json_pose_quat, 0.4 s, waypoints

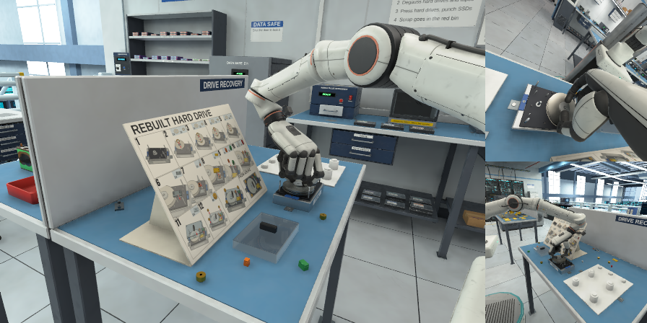R 615 -258 43, -4 0 -100, -100 3 4, 11, tips 24 44 155, 27 89 157, 9 63 91, -14 61 81, -31 59 74. Base. Camera 182 433 369, 66 -69 -31, -71 -70 4
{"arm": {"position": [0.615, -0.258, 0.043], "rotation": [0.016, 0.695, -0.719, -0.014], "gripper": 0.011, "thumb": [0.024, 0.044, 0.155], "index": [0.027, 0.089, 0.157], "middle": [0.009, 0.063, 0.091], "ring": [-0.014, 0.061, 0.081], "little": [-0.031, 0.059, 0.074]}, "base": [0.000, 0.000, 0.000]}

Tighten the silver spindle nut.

{"arm": {"position": [0.616, -0.260, 0.042], "rotation": [0.012, 0.635, -0.772, -0.014], "gripper": 0.000, "thumb": [0.028, 0.065, 0.145], "index": [0.029, 0.067, 0.145], "middle": [0.009, 0.064, 0.090], "little": [-0.030, 0.059, 0.073]}}
